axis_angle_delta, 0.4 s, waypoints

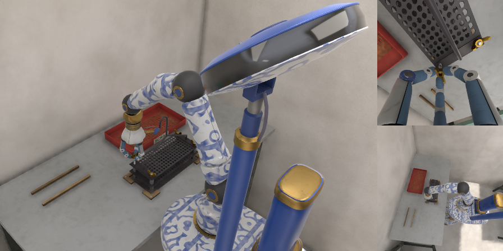R 488 -15 133, 0 0 -100, -42 91 0, 13, tips 0 -15 145, 13 7 145, -12 7 145. Base. Camera -316 699 1130, 48 -63 -61, -76 -64 7

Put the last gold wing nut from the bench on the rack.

position: 0.0 0.0 -0.6; gripper: 0.0; thumb: 0.0 0.1 -0.1; index: -0.5 -0.2 -0.2; middle: 0.4 -0.2 -0.2
base: 0.0 0.0 0.0
